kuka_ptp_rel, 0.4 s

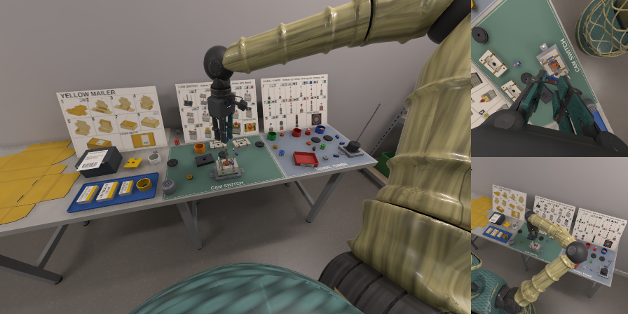R joints 146 41 48 118 -54 -74 23, 605 -166 189, 0 0 -100, -55 83 0, 23. Torso joints 421. Base. Camera 129 -31 517, 70 -27 -66, -36 -93 0

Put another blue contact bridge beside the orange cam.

PTP_REL {A1 -3.64, A2 0.39, A3 6.82, A4 0.30, A5 -0.95, A6 -3.33, A7 -29.85}
GRIP(14.0)
